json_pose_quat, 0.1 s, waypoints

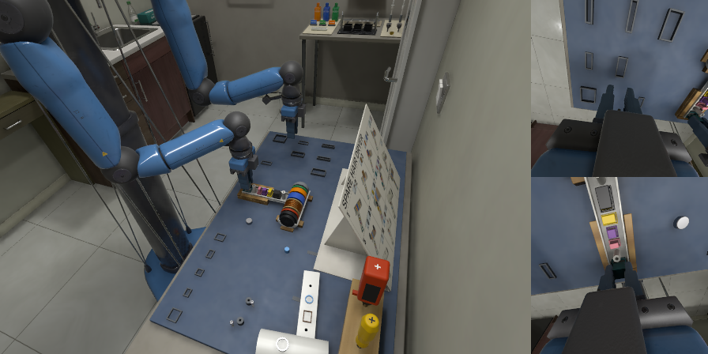R 340 30 903, 0 0 -100, -1 -100 0, 21. L 424 274 953, 0 0 -100, -1 -100 0, 22. Base. Camera 691 -586 1566, -31 67 -68, 93 35 -8
{"right": {"position": [0.340, 0.030, 0.903], "rotation": [0.000, 1.000, -0.003, 0.000], "gripper": 0.021}, "left": {"position": [0.424, 0.274, 0.953], "rotation": [0.000, 1.000, -0.005, 0.001], "gripper": 0.022}, "base": [0.000, 0.000, 0.000]}

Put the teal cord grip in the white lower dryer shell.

{"right": {"position": [0.340, 0.029, 0.904], "rotation": [-0.002, 1.000, -0.007, 0.002], "gripper": 0.015}, "left": {"rotation": [-0.001, 1.000, -0.005, 0.000]}, "base": [0.001, 0.000, 0.000]}
